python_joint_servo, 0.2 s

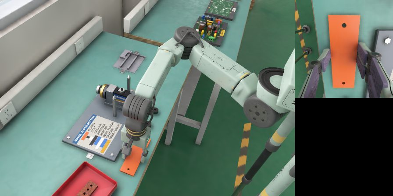R joints 24 98 -89 120 -83 86 0, 566 247 20, 0 0 -100, 99 10 0, 51. Torso joints 613. Base. Camera 344 685 806, 28 -64 -71, -89 -46 6
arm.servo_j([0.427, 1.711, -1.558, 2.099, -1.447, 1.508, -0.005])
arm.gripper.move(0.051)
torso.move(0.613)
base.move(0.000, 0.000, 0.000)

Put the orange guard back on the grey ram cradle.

arm.servo_j([0.429, 1.725, -1.535, 2.096, -1.423, 1.521, -0.008])
arm.gripper.move(0.044)
